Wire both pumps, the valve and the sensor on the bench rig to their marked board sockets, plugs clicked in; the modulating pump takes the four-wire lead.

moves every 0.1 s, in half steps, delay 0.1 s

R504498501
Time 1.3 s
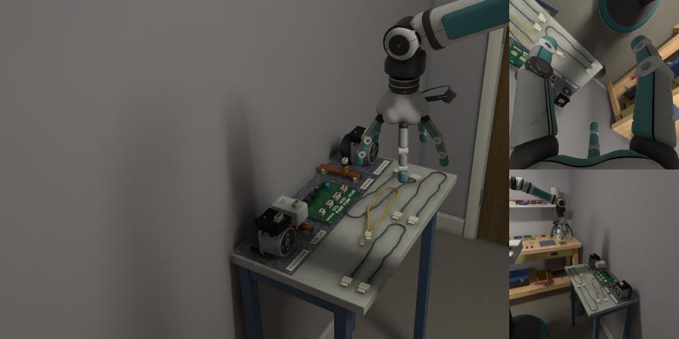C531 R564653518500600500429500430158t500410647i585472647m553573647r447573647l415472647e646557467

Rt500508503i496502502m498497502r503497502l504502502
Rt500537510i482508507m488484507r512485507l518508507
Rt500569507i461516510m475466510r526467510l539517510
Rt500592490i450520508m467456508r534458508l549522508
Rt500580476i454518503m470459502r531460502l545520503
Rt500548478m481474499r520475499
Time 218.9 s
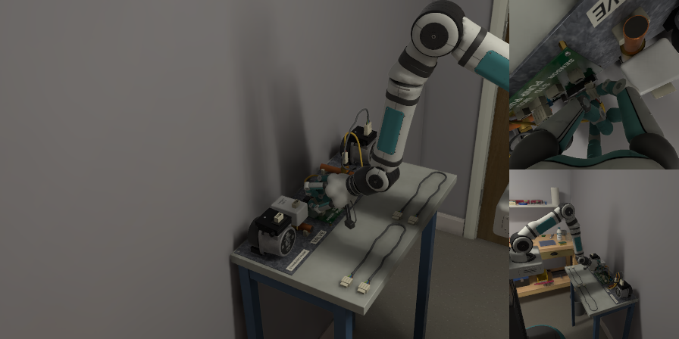C531 R524733596433558547453418533036t500528600i514500644m515520609r485520647l487495645e591599554

Rm496495502r498501499
Rm496495502r501501500l511505493
Ri488497494m496495501r505501500
Rm497497502r508501501
Rm498498503r511500500
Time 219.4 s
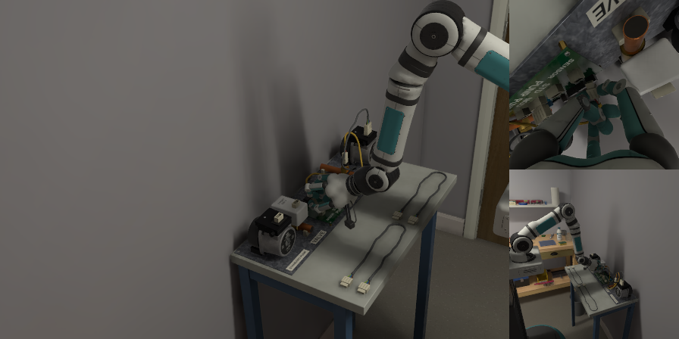C531 R524733596433558547453418533032t500528600i514501644m511514613r484521647l487495645e591599554

hold
Rm499499503r499499499
Rm499500504r496498499
Rr494498498
Ri488499493m500500504r496498498
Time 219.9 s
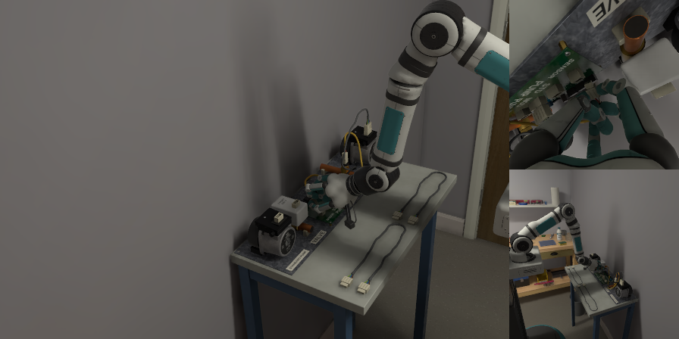C531 R524733596433558547453418533030t500528600i514500644m510513619r485520647l487495644e591599554

R504502500503498499500m501501504r499500499
R504508500508498498500i488498494m501501504r502501501
R505510498510498494500m501501504r503502501
R506510497510500494500
R508506498507500495500
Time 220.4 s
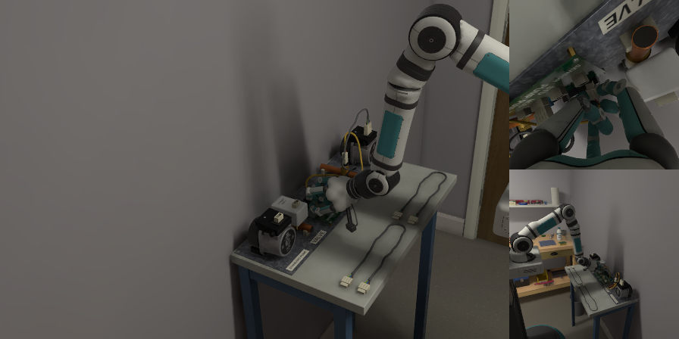C531 R524735596435557549450418528032t500528600i513501643m511515625r484520647l487495645e589600554

R508502498
R508498498500500500500
R509496496
R509496496
R510496494
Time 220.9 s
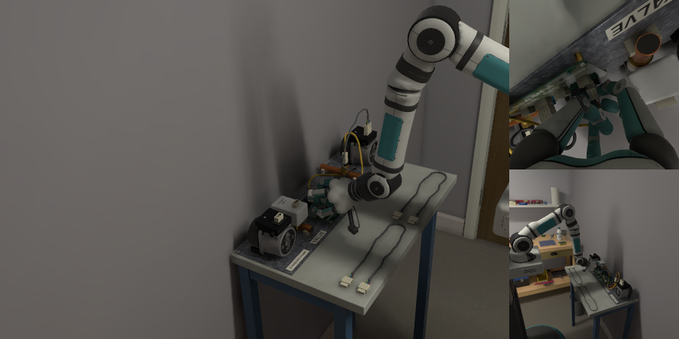C531 R526735595435557551449418527032t500528600i513501643m511515626r484520647l486496645e589601553

R510496494
R509496496
R505496498
R505496498
R504494500
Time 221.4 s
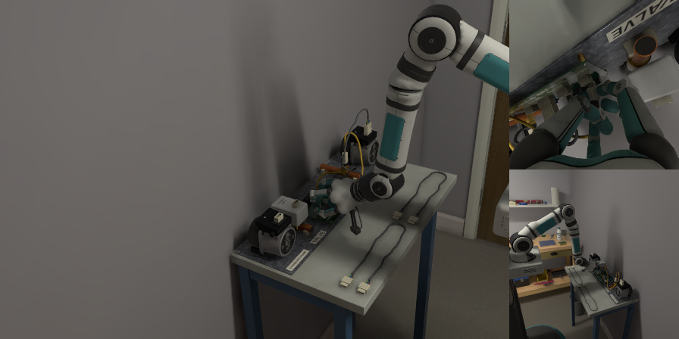C531 R527735594435557551449418527032t500528600i513501643m511515626r485521647l486496645e589600553

R502494501
R501490503
R502484501
R503484499
R504488497
